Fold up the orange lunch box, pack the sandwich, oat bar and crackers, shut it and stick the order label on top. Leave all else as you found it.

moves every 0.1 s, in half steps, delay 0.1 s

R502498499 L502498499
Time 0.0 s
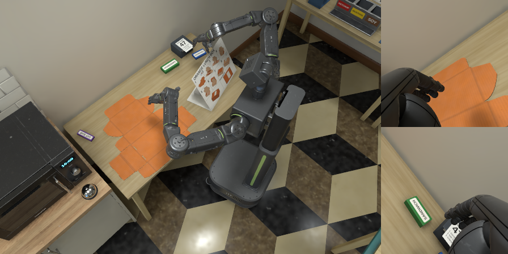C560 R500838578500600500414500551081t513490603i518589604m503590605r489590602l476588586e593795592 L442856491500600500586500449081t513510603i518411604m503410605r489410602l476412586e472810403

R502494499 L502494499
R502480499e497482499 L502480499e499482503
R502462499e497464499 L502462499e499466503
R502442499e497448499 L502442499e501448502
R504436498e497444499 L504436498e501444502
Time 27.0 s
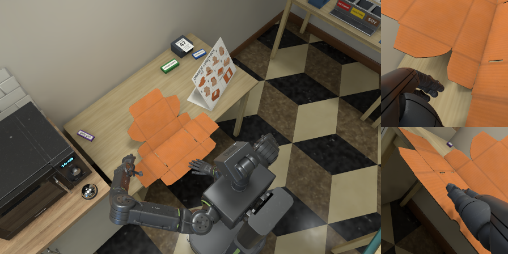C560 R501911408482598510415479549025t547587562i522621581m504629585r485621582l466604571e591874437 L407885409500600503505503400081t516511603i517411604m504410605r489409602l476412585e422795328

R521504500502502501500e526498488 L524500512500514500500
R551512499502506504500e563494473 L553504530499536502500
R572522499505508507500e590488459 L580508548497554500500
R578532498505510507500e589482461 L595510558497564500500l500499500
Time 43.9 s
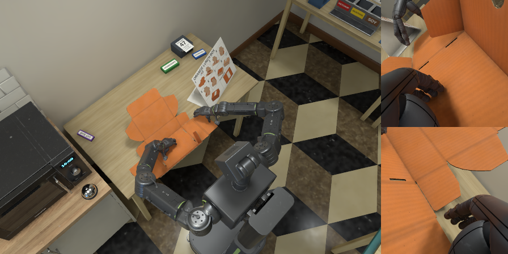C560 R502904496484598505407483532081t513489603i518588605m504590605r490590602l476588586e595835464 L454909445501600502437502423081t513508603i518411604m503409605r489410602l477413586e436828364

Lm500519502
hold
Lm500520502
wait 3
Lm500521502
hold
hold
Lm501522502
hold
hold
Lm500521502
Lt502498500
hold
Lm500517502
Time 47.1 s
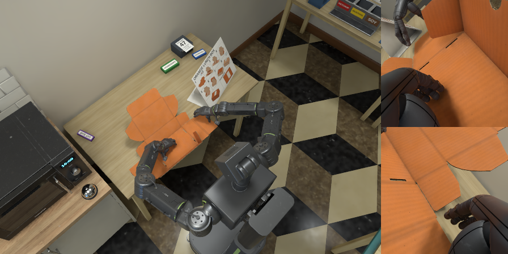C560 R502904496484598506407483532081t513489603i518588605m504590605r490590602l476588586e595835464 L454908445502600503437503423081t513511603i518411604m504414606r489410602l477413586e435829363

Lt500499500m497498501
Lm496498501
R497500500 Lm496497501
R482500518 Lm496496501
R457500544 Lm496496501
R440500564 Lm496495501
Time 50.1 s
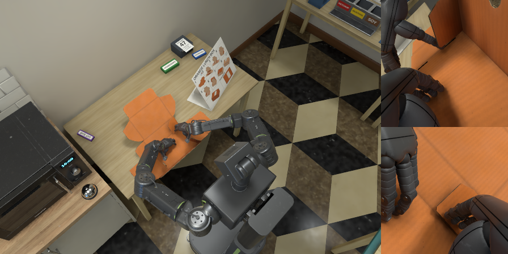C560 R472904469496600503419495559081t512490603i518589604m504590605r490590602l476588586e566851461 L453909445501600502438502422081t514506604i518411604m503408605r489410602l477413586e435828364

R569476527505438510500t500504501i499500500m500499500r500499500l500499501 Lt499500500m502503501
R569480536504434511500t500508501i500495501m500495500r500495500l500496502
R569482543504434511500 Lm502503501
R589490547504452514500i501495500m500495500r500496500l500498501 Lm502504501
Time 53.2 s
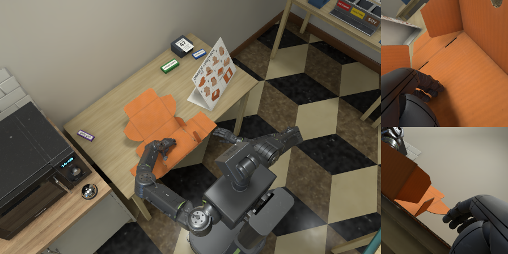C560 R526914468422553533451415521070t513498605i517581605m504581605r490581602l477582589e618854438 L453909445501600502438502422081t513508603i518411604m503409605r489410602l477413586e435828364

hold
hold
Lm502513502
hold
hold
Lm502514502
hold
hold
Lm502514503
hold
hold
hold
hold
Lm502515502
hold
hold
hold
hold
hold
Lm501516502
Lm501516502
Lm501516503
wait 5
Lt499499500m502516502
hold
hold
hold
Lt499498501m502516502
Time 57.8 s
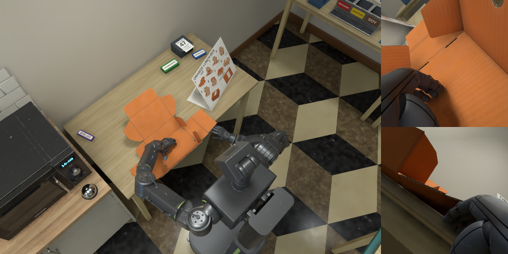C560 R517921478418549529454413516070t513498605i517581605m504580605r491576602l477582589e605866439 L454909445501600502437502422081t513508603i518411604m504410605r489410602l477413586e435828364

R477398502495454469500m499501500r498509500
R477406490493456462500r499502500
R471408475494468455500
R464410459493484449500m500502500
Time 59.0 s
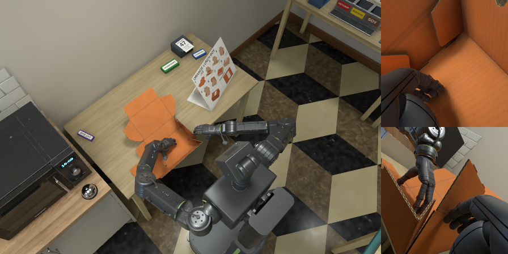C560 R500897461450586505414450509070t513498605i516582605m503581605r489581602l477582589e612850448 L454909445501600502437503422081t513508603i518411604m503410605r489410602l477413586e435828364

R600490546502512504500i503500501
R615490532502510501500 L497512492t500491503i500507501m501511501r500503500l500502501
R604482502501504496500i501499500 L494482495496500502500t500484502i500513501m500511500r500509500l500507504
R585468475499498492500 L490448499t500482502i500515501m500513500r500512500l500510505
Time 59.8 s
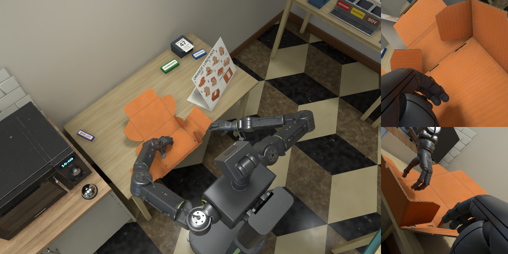C560 R523889463455589506412454511070t513498605i518580606m503580605r489581602l477582589e627827445 L451900444501600502441502419047t513489605i517432605m503428605r489427602l477429592e433821362

R464448480497482485500e470456535 L470486455507472495500t500498500m500504500r500505500l500503500
Re487490512 Lt501488499i500507500
R492484491498492496500e504522493 Lt500501500i500501500m500501500r500501500l500499500
Re509524489 L500496494500498500500t500501500i500499500m500501500r500501500l500501500
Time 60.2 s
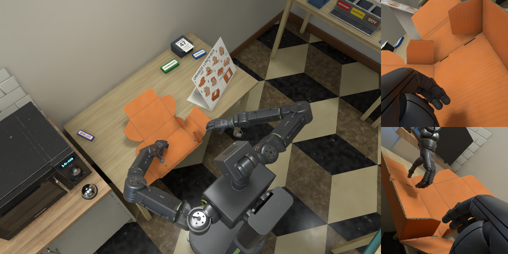C560 R518882461462593502407462504070t513498605i518580606m503580605r489581602l477582589e623817451 L446898438502600506453506412036t513483604i517437605m503434605r489434602l477432592e428815355

R503496497500498500500e509530487 Ll500501500
Re510548479 L500500497l500501500
Re515568468
Re514590456
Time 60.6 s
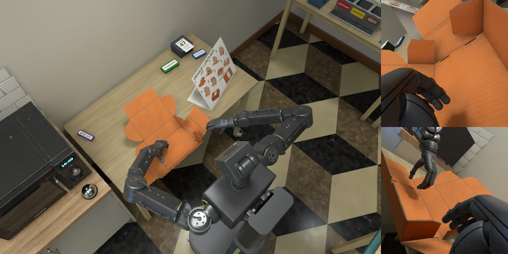C560 R519881461463593501407463503070t513498605i518580606m503580605r489581602l477582589e625823449 L446898438502600505454506412040t513487605i517435605m503434605r489434602l477432592e428814354

R498498496t500499500i500501500m500501500r500501500e509606447
R481496494500490494500t500493499i500507499m500507500r500507500l500504498e484584481 L484498479503488500500
R457492495502478483500t500492499i500508499m500509500r500509500l500506497e448566524 L461494448505470497500
R430490495502464473500t500493499i500506499e406564557 L436494424510452495500
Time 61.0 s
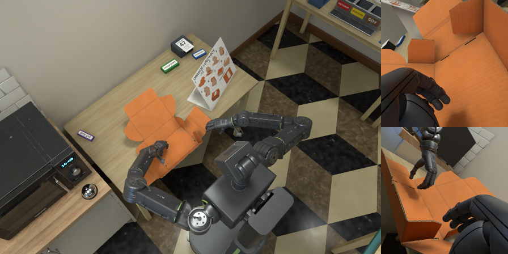C560 R518881461464593500407464501078t513494604i518585605m503584606r489585603l476584588e627837442 L445898437502600506456506410040t513487605i517435605m503434605r489434602l477432592e428814354

R407488494506454466500e366578570 L423498418512442495500
R383488492507448467500e328584571 L414502426514436496500e490444460
R356490487509444471500e294574568 L409508435513432498500e490470462
R334496481511442475500e271546561 L398518444510430501500e488500456
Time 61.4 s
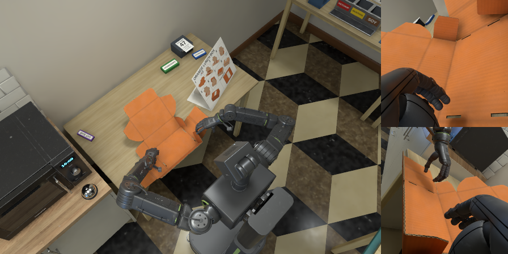C560 R504881460481598495404480478081t513489603i518589604m503589605r489590602l476588586e609849451 L434898425502599513485514402040t513487605i517435605m503434605r489434602l477432592e424806345

R320500477511440478500e263504558 L381532451507428501500e484530454
R325508476513444479500e280466548 L382540459502438501500e487544463
R354522483513450482500e315448534 L416532472500458500500
R396550492510462488500e362458513
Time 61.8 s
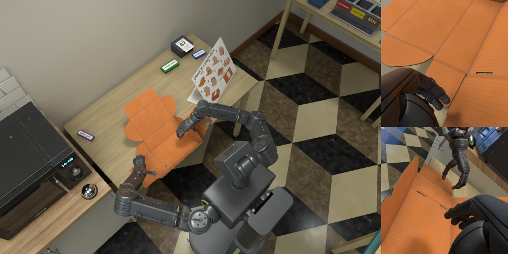C560 R477882457496600496415494448081t513489603i518589604m503589605r489590602l476588586e574853460 L415902418496599517522517404040t513487605i517435605m503434605r489434602l477432592e422807338

R441596502508476494500e416494491
R474628506e453526475
R493634505 L503498500
R500614503
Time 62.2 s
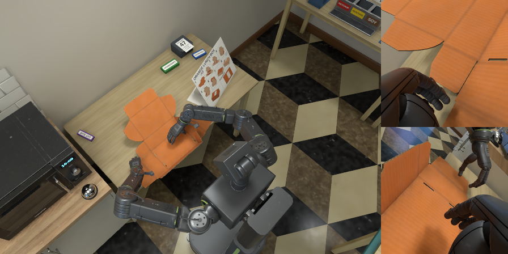C560 R467897457501600500423501436081t513489603i518589604m503589605r489590602l476588586e556850460 L412904417495599516527517405040t513487605i517435605m503434605r489434602l477432592e422810337

R503584500
R503552500
R503528500
hold
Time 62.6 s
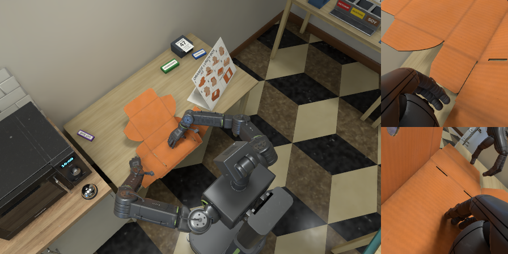C560 R466909457499600500423500437081t513489603i518589604m503589605r489590602l476588586e554855457 L412903417495599516527517405040t513487605i517435605m503434605r489434602l477432592e422810337

Rm500500501
hold
hold
hold
Rt500501500
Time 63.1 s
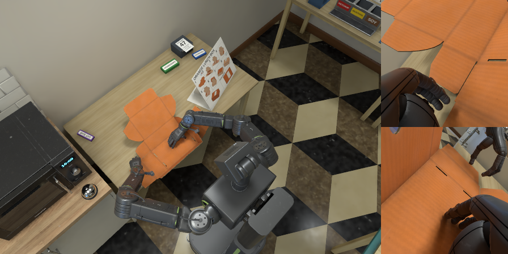C560 R466909457498600500423498437081t513489603i518589604m504590604r489590602l476588586e554856456 L412903417495599516527517405040t513487605i517435605m503434605r489434602l477432592e422810337

Rm500500502
Rm499500502 L497498500
hold
hold
hold
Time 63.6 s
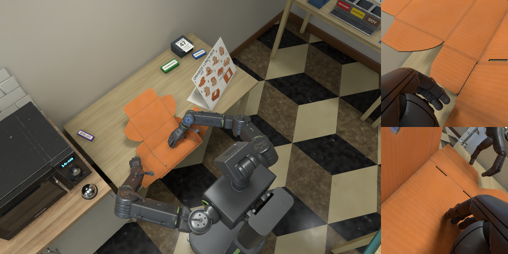C560 R466909457498600499423498437081t513489603i518589604m504590605r489590602l476588586e554856456 L412903417495599516527517405040t513487605i517435605m503434605r489434602l477432592e422810337

Rm499500502
L500500500
Rt499502500
hold
Rt500502500
Rt500502500
Rt500503501
Rt501503501m498499502
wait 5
Rt501501500m498500501
hold
hold
hold
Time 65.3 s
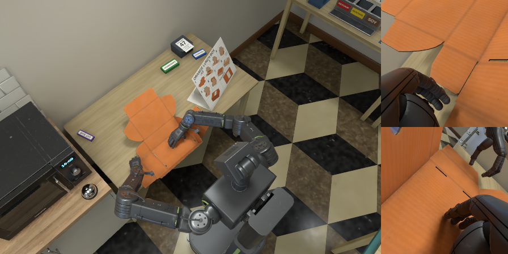C560 R466909457498600499423498436081t513493603i518589604m504590605r489590602l476588586e554856456 L412903417495599516527517405040t513487605i517435605m503434605r489434602l477432592e422810337

hold
hold
hold
Rm498500501
hold
hold
hold
hold
hold
hold
Rm498500501
hold
hold
Rm498500501
hold
hold
hold
hold
Rm498499501
hold
hold
Rm498500501
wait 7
Rm497500501
hold
hold
hold
Rt502501501
hold
Rt502501500
R503514500501502496500
hold
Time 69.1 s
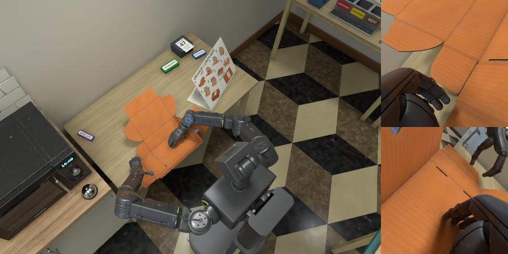C560 R466909457498600500423498436081t513492603i518589604m503590605r489590602l476588586e554856456 L412903417495599516527517405040t513487605i517435605m503434605r489434602l477432592e422810337

Rm498500502
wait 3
Rt500501500
hold
hold
L472500526
L449500551
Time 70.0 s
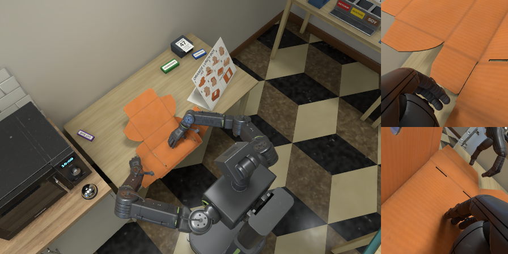C560 R466909457498600499423498436081t514493603i518589604m503590605r489590602l476588586e554856456 L412903417495599516527517405040t513487605i517435605m503434605r489434602l477432592e422810337

L433500569
L437500570
L466500574502512501500
Rm498499501 L501500569502524501500
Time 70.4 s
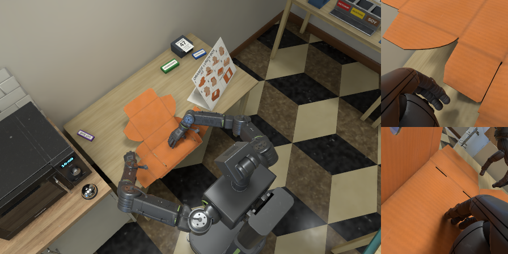C560 R466909457498600499423497436081t514493603i518589604m503590606r489590602l476588586e554856456 L403903427496599516527517405040t513487605i517435605m503434605r489434602l477432592e423813344

L537504543502530501500
Rt499501501 L563506507502528501500
L574506472500522500500
Rm498500501 L580500456500516500500
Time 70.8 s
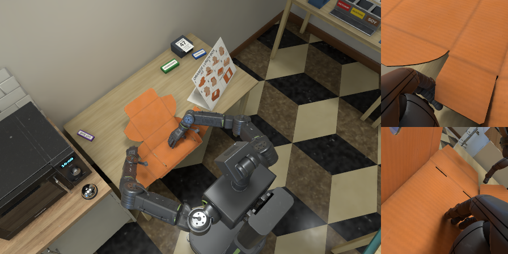C560 R466909457498600499423498436081t514493603i518589604m503589605r489590602l476588586e554856456 L407904433497598517513517402040t513487605i517434605m503434605r489434602l477432592e425818348

Rt499501500 L586488461496506499500i501501500
L591476480493498499500i501501500
Rt499501500 L591470507489484498500
L589474529487472497500e542424583
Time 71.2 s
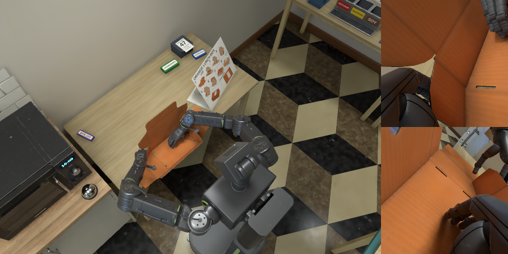C560 R466909457498600499423498437081t514493603i518589604m503589605r489590602l476588586e554856456 L421902428498599516510516402040t513487605i517434605m503434605r489434602l477432592e424812345

L580486551486460498500i501500500e556448604
L573498563486452498500e563474607
L559512569486450498500e566498604
Rt499501500 L544522569489450498500e564520594
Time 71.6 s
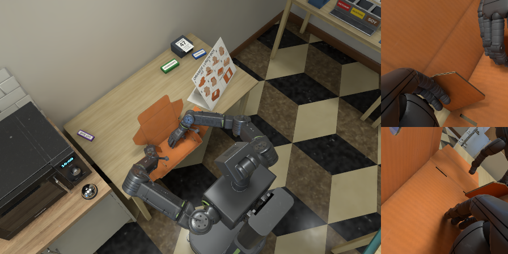C560 R466909457498600499423498437081t513493603i518589604m503589605r489590602l476588586e554856456 L433900435498600509531509405039t513487605i518435605m503435605r489434602l477432592e431803358

L527530563491452498500e554538575
L515532553494456498500i500498500e541548554
Rt498501500m499500501 L508524536497470497500
Li500499500
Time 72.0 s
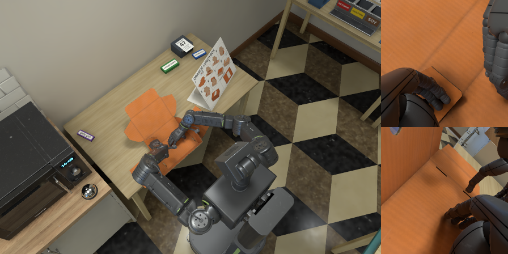C560 R466909457498600499423498437081t513493603i518589604m503590605r489590602l476588586e554856456 L438904445498600503554504416040t513487605i518435605m503435605r489434602l477432592e439806371

hold
L497500497502502501500
L494488479504520501500e467502464
L491476458507540504500e437502422
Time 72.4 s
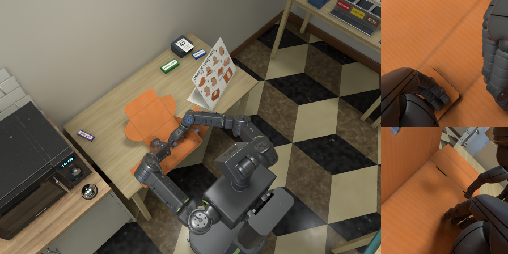C560 R466909457498600499423498437081t513493603i518589604m503590605r489590602l476588586e554856456 L438905446498600503557504418040t513487605i518434605m503435605r489434602l477432592e441809373

L483468443512556505500e419508391
L474468438513564503500e421514380
L467474437513566503500i499500500e434512383
L461482432513562503500e448508389
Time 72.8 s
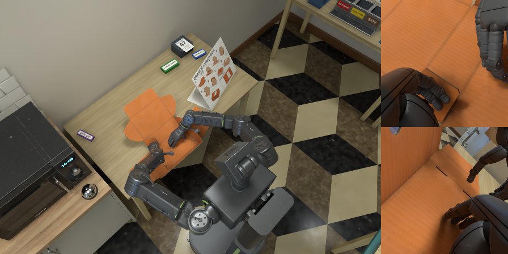C560 R466909457498600499423498437081t513493603i518589604m503590605r489590602l476588586e554856456 L436900438497600509531509405040t513487605i518434605m503434605r489434602l477432592e431810359

L456496404516542503500
L456510373517518502500t500503500i500497500m500497500r500497500l500497500
L466520347517492502500t500509500i501492500m500491500r500491500l501494500
L480520333516472503500t500514500i501487500m500486500r500486500l501491499
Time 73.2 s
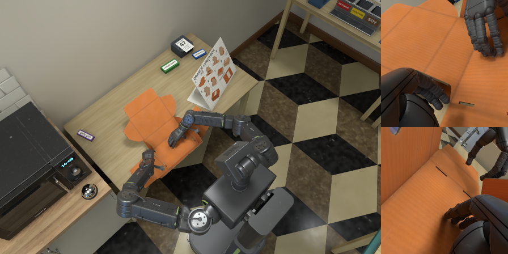C560 R466909457498600499423498437081t513493603i518589604m503590605r489590602l476588586e554856456 L429900423498598518510518402043t513488605i517433605m503433605r489433602l477430592e422814339

L501518330513456503500t500512500i500488500m500488500r500488500l500492498e511568306
L523516332515446505500t500501500i500499500m500499500r500500499l500498500e528558326
L559522348519442508500t500502500i500498500m500499500r500499500l500497499e538562361
Rm499500501 L594528369526444512500t500507500i500494500m500494500r500493500l500493497e541576406
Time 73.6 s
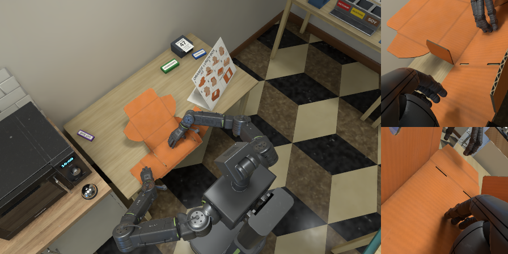C560 R466909457498600499423498437081t513493603i518589604m503590605r489590602l476588586e554856456 L429903397491597524531526408064t513499605i518423605m503422605r489423602l477423591e422825308

L615534409531448516500t500512498i500489499m500488500r500490500l500492496
L625536452534454516500t500509498i500491499m500490500r501492500l499493496e541622514
L631538510531464516500r500494500l499495497e557656554
L630538554527472515500e583676563
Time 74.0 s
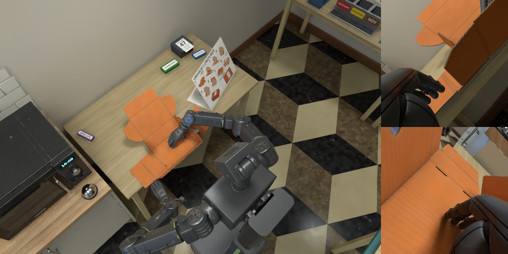C560 R466909457498600499423498437081t513493603i518589604m503590605r489590602l476588586e554856456 L446908384475591534550542425081t513510603i518411604m503411605r490412602l477416588e428838298

L599530556518482510500e580642548
L558518537e557586523
hold
hold
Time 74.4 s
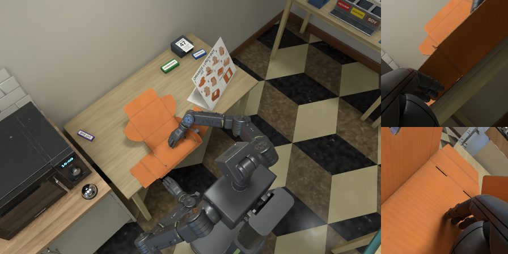C560 R466909457498600499423498437081t513493603i518589604m503590605r489590602l476588586e554856456 L460912391466585540555552435081t513510603i518411604m503410605r489410602l477415587e439861305

hold
Rt499501500
hold
hold
hold
Rm499499502
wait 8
Rm498499501
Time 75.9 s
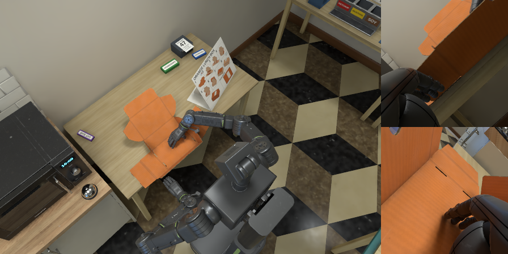C560 R466909457498600499423498437081t513493603i518589604m503590605r489590602l476588586e554856456 L460912391466585540555552435081t512510603i518411604m503410605r489410602l477414587e440862306

hold
hold
hold
hold
hold
Rt500501500
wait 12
L472498521497504497500e495494493
L445494540492508493500e491486489
L429484555480520486500e474464491
L432472560469530478500
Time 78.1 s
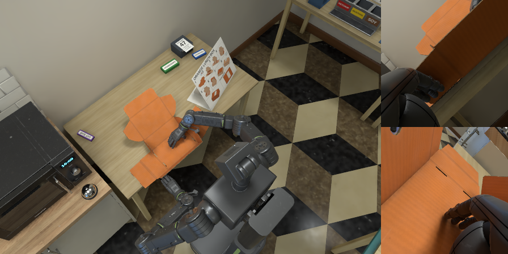C560 R466909457498600499423498437081t513493603i518589604m503590605r489590602l476588586e554856456 L456912395469587538554550432081t513510603i518411604m503411605r489410602l476413586e439861305

Rm499499502 L455458567458532472500
L483450575452532470500
L513454577453536472500
Rt500499501m499499501 L534464571454542477500i500496499
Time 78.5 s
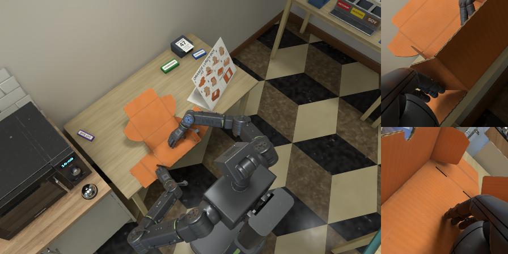C560 R466909457498600499423498437081t513493603i518589604m503589606r489590602l476588586e554856456 L449907405487597522547525415081t513510603i517414605m503410605r489410602l476413586e432853309

Rt500499500 L544478556463552484500
L544492541474560491500i501496499e478454565
Rt500501500 L544506522485564495500
Rt500502501m499500501 L540514505493560496500
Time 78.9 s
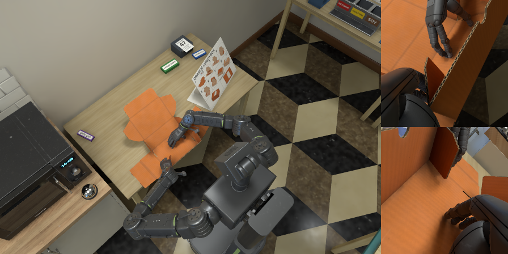C560 R466909457498600499423498437081t513493603i518589604m504589605r489590602l476588586e554856456 L456904413498600504522504403081t513510603i517410604m503410605r489410602l476413586e427845322

L528514498497544497500i502499500
L517508496
Rt500500499 Li502501500
Rt500500499 L500500500500500500500i501502501
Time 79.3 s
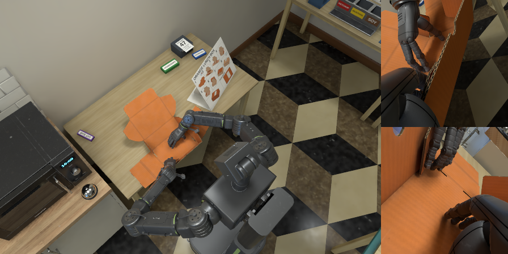C560 R466909457498600500423498437081t513494604i518589604m504589605r489590602l476588586e554856456 L461906413500600502499502400081t512510603i518408603m503410605r489410602l476413586e426842325

L490496502502480501500
Rt500501501 L479490503504458501500
L467488495510440501500i500501500
L459490480516436503500t500492502m500503500r500503500l500503501
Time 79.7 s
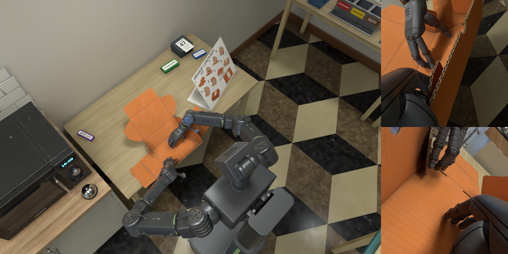C560 R466909457498600499423498437081t513493603i518589604m504590605r489590602l476588586e554856456 L459905414499600503511503401081t512511603i519410604m503410605r489410602l476413586e426843325

Rm498500501 L447502454528442508500i499501500m500505500r500505500l500504502e516530429
Rt500500499 L441512431538454514500t500493501i499500500l500504502
L444516421550468522500m500505500r500504500
L456516423557482525500m500505500r500504500
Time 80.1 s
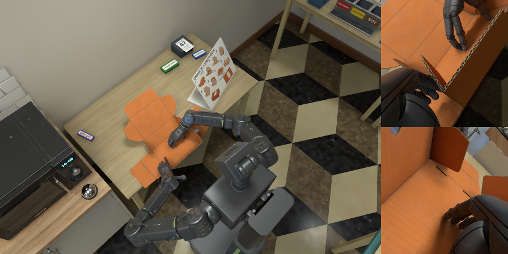C560 R466909457498600500423498437081t513494603i518589604m503590605r489590602l476588586e554856456 L450905407492598517540518410077t513503605i518411604m503415605r489414602l477419590e428848316

L466516429562492529500t500489501i500511502m500503500r500504500
L475518434562496532500t500499500i500506501r500501500e547524403
L481526433564500533500t500495501i500505502m500502500r500501500e548526423
L485534434562500535500t500505499i500501500m500501500e545530444
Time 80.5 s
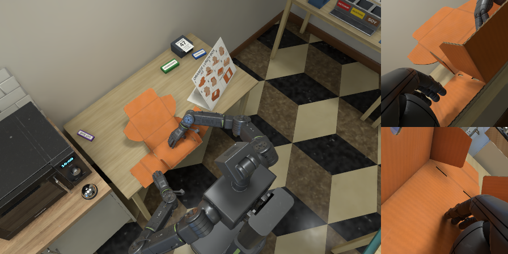C560 R466909457498600499423498437081t513493603i518589604m503590605r489590602l476588586e554856456 L444907397476585546540552425067t513498605i518418605m503419605r489418602l477420590e435852297

Rm499499502 L488546434564502533500e544540467
Rt501500501 L492548438561504531500
L499538455544504522500t500502500
L502522473525504514500
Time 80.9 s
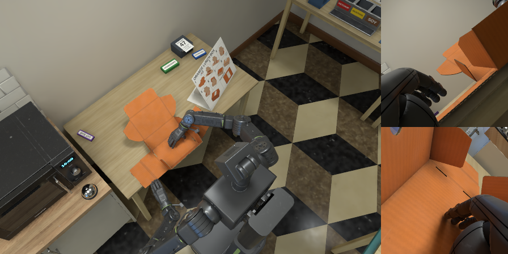C560 R466909457498600499423498437081t513493603i518589604m503590605r489590602l476588586e554856456 L441912388462560571528580447069t512501604i518419606m503420605r489419602l477420590e442857290

hold
Rm499500501
hold
hold
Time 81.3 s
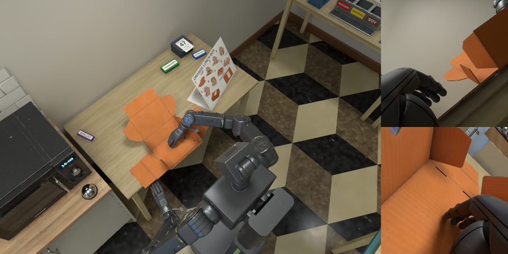C560 R466909457498600499423498437081t513493604i518589604m503589605r489590602l476588586e554856456 L441914386461553575524585453070t512502605i518419606m503420605r489419602l477420590e444860290

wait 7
Rm499501501
Rm499501500
hold
hold
hold
Rm498501501
hold
hold
hold
hold
hold
hold
Rm499501502
hold
hold
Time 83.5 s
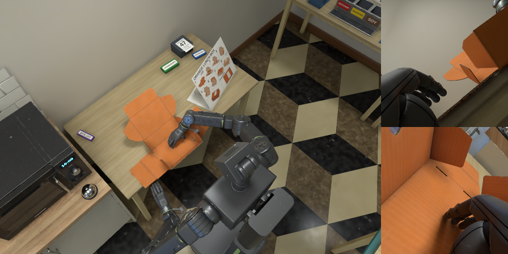C560 R466909457498600500423498437081t513494604i518589604m503590605r489590602l476588586e554856456 L441914386461553575524585453070t512502605i518419606m503420605r489419602l477420590e444860290

Rt501500499
hold
hold
Rt501501501
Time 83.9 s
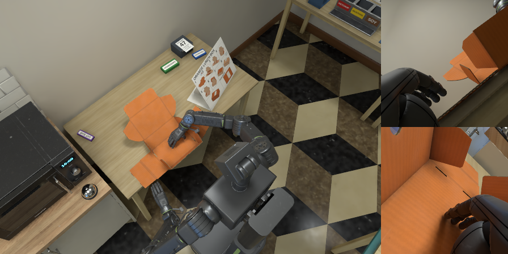C560 R466909457498600499423498437081t513493603i518589604m503590606r489590602l476588586e554856456 L441914386461553575524585453070t512502605i518419606m503420605r489419602l477420590e444860290

Rt501501501
hold
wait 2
Rt500500499m498500500
hold
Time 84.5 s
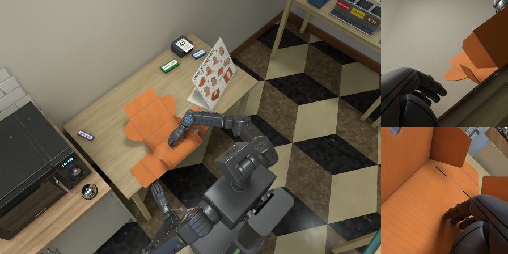C560 R466909457498600499423498437081t514494604i518589604m503590606r489590602l476588586e554856456 L441914386461553575524585453070t512502605i518419606m503420605r489419602l477420590e444860290

Rt500501500 L500506500
L500524500
L501546498
L501564498
